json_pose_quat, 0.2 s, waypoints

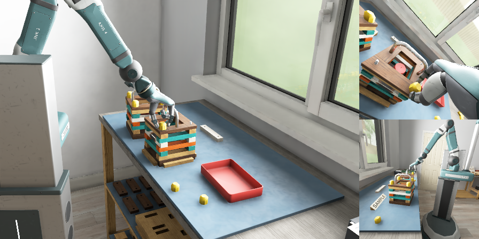R 173 -427 177, -4 -3 -100, 29 -96 1, 15, tips 15 24 124, 15 66 124, 7 44 68. Base. Camera -1079 -396 714, 92 -7 -38, -6 -100 3
{"arm": {"position": [0.173, -0.427, 0.177], "rotation": [0.010, 0.989, 0.146, -0.023], "gripper": 0.015, "thumb": [0.015, 0.024, 0.124], "index": [0.015, 0.066, 0.124], "middle": [0.007, 0.044, 0.068]}, "base": [0.000, 0.000, 0.000]}

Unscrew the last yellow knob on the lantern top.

{"arm": {"position": [0.170, -0.427, 0.176], "rotation": [0.015, 0.990, -0.058, 0.125], "gripper": 0.000, "thumb": [0.017, 0.045, 0.119], "index": [0.018, 0.050, 0.119], "middle": [0.007, 0.044, 0.072]}}
